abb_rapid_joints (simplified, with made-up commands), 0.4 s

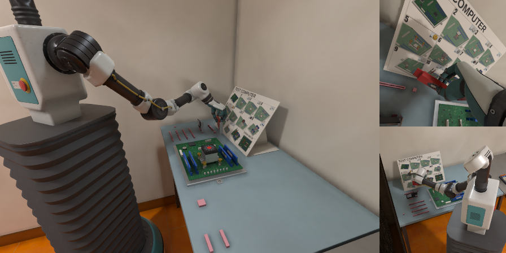R joints 36 15 59 -21 -75 61, 571 -458 110, 1 -3 -100, 41 -91 3, 9, tips 15 35 124, 24 59 125, 7 59 125, -10 42 56, -22 42 51. Torso joints 424. Base. Camera -371 -742 510, 81 42 -41, 43 -90 -6
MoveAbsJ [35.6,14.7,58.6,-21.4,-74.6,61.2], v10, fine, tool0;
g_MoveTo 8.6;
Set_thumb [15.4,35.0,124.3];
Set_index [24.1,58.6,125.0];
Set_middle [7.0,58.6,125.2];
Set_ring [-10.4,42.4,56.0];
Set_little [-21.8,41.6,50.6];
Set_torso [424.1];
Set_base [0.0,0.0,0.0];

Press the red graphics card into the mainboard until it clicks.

MoveAbsJ [35.4,15.1,58.7,-20.9,-74.4,61.1], v150, fine, tool0;
g_MoveTo 0.0;
Set_thumb [17.3,56.2,116.4];
Set_index [21.6,49.3,122.3];
Set_middle [5.5,48.3,121.0];
Set_ring [-10.1,42.2,56.1];
Set_little [-21.4,41.6,50.6];
Set_base [16.1,36.3,-7.2];
